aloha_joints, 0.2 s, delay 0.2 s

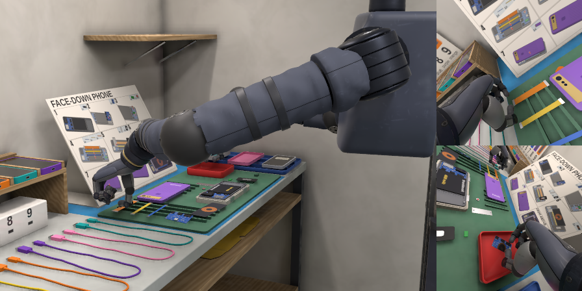R joints 20 49 -7 83 79 -73 -49, 539 -398 889, 4 4 -100, 68 73 5, 6, tips 18 32 106, 18 62 108, 6 44 69, -10 41 61, -22 40 54. L joints 67 21 -86 80 33 -60 64, 646 40 874, 7 -1 -100, -99 13 -7, 11, tips 17 -28 106, 17 -65 108, 6 -44 74, -10 -40 66, -21 -39 59. Torso joints 732. Base. Camera 54 1215 1291, 27 -94 -20, -96 -27 0
[1.166, 0.369, -1.496, 1.400, 0.571, -1.047, 1.125, 0.12, 0.017, -0.028, 0.106, 0.017, -0.065, 0.108, 0.006, -0.044, 0.074, -0.010, -0.040, 0.066, -0.021, -0.039, 0.059, 0.354, 0.858, -0.125, 1.452, 1.378, -1.277, -0.859, 0.07, 0.018, 0.032, 0.106, 0.018, 0.062, 0.108, 0.006, 0.044, 0.069, -0.010, 0.041, 0.061, -0.022, 0.040, 0.054, 0.732, 0.000, 0.000, 0.000]

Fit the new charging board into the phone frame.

[1.166, 0.369, -1.496, 1.399, 0.571, -1.047, 1.125, 0.11, 0.017, -0.028, 0.106, 0.017, -0.065, 0.108, 0.006, -0.044, 0.074, -0.010, -0.040, 0.066, -0.021, -0.039, 0.059, 0.357, 0.861, -0.124, 1.454, 1.381, -1.283, -0.855, 0.07, 0.018, 0.032, 0.106, 0.018, 0.062, 0.108, 0.006, 0.044, 0.074, -0.010, 0.040, 0.066, -0.021, 0.039, 0.060, 0.732, 0.000, 0.000, 0.001]
